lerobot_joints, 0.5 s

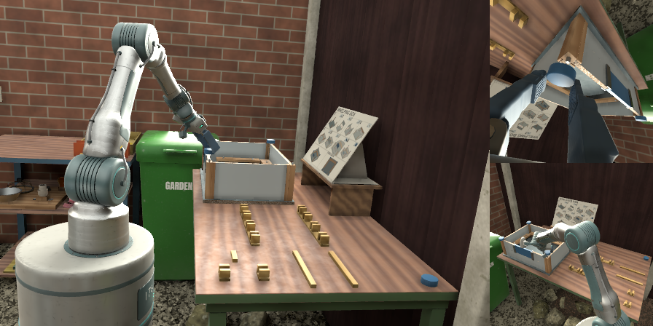R joints -81 24 100 -48 34 77, 238 631 988, 48 40 -78, -63 77 0, 42. Torso joints 81. Base. Camera 422 -987 1312, -2 97 -23, 100 4 7
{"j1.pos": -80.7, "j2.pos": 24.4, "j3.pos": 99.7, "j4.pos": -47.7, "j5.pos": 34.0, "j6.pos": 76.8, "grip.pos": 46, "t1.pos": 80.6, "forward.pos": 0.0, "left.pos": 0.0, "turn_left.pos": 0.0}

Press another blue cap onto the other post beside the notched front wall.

{"j1.pos": -81.4, "j2.pos": 25.4, "j3.pos": 99.9, "j4.pos": -51.2, "j5.pos": 33.9, "j6.pos": 80.5, "grip.pos": 36, "t1.pos": 80.7, "forward.pos": 0.0, "left.pos": 0.0, "turn_left.pos": 0.0}
